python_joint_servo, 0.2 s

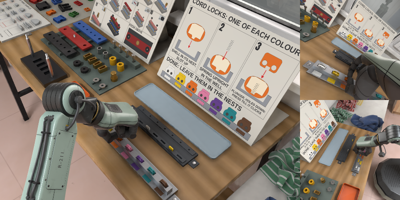R joints -19 11 113 -26 -96 38, 593 96 36, 0 0 -100, 88 -47 0, 0, tips 22 48 129, 29 64 131, 8 54 76, -13 52 68. Torso joints 585. Base. Camera 162 -255 713, 62 36 -70, 49 -87 -1
arm.servo_j([-0.332, 0.189, 1.971, -0.456, -1.672, 0.659])
arm.gripper.move(0.000)
arm.move_thumb(0.022, 0.048, 0.129)
arm.move_index(0.029, 0.064, 0.131)
arm.move_middle(0.008, 0.054, 0.076)
arm.move_ring(-0.013, 0.052, 0.068)
torso.move(0.585)
base.move(0.000, 0.000, 0.000)

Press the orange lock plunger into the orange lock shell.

arm.servo_j([-0.331, 0.186, 1.963, -0.454, -1.666, 0.660])
arm.gripper.move(0.001)
arm.move_thumb(0.024, 0.057, 0.124)
arm.move_index(0.028, 0.055, 0.125)
arm.move_ring(-0.013, 0.052, 0.067)
